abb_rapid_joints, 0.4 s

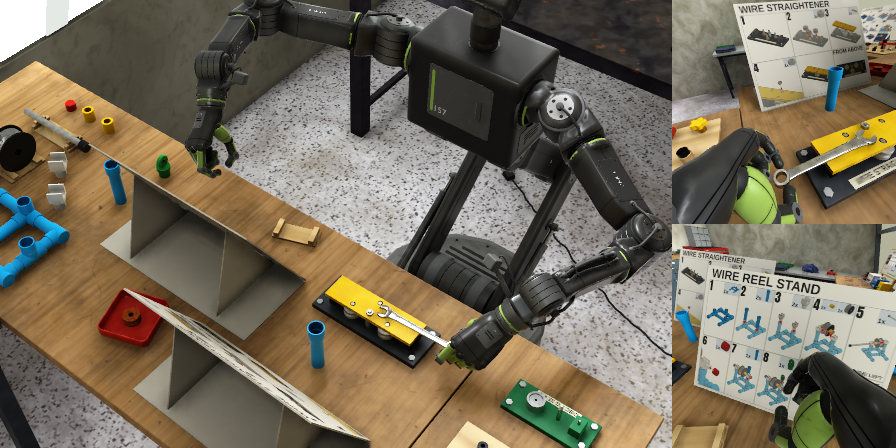R joints 104 67 -92 92 -77 54 -145, 555 -282 146, 2 52 -86, 100 -1 1, 8, tips 18 31 107, 18 63 108, 7 44 74, -10 40 66, -22 39 59. L joints 58 61 -47 86 91 -56 21, 575 301 39, 1 -52 -85, -100 5 -5, 14, tips 20 -26 108, 18 -65 107, 6 -45 64, -11 -43 56, -22 -41 51. Torso joints 316. Base. Camera 1493 802 1497, -52 -44 -73, -63 78 -2
T_ROB_R: MoveAbsJ [104.0,66.9,-91.8,92.5,-76.9,53.6,-144.9], vmax, fine, tool0;
T_ROB_R: g_MoveTo 7.5;
T_ROB_R: Set_thumb [18.0,30.8,106.6];
T_ROB_R: Set_index [17.7,62.6,107.8];
T_ROB_R: Set_middle [6.7,44.0,73.8];
T_ROB_R: Set_ring [-9.8,40.2,65.6];
T_ROB_R: Set_little [-21.5,39.4,59.4];
T_ROB_L: MoveAbsJ [57.8,61.0,-47.4,86.1,90.9,-55.7,21.2], vmax, fine, tool0;
T_ROB_L: g_MoveTo 13.7;
T_ROB_L: Set_thumb [19.6,-26.1,107.5];
T_ROB_L: Set_index [17.7,-64.7,106.5];
T_ROB_L: Set_middle [6.2,-44.7,63.6];
T_ROB_L: Set_ring [-10.5,-42.6,56.3];
T_ROB_L: Set_little [-22.3,-41.4,50.9];
Set_torso [316.1];
Set_base [0.0,0.0,0.0];

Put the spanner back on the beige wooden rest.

T_ROB_R: g_MoveTo 7.4;
T_ROB_R: Set_thumb [17.5,31.5,106.1];
T_ROB_R: Set_index [18.3,62.0,107.9];
T_ROB_R: Set_middle [6.7,44.0,73.9];
T_ROB_R: Set_little [-21.2,38.7,58.6];
T_ROB_L: MoveAbsJ [58.2,60.9,-47.4,86.2,90.6,-55.9,21.6], vmax, fine, tool0;
T_ROB_L: g_MoveTo 13.3;
T_ROB_L: Set_thumb [17.7,-26.9,106.6];
T_ROB_L: Set_index [17.3,-65.5,107.0];
T_ROB_L: Set_middle [6.2,-43.4,72.7];
T_ROB_L: Set_ring [-10.5,-40.4,64.2];
T_ROB_L: Set_little [-21.1,-39.8,57.9];
Set_base [0.1,0.0,0.0];
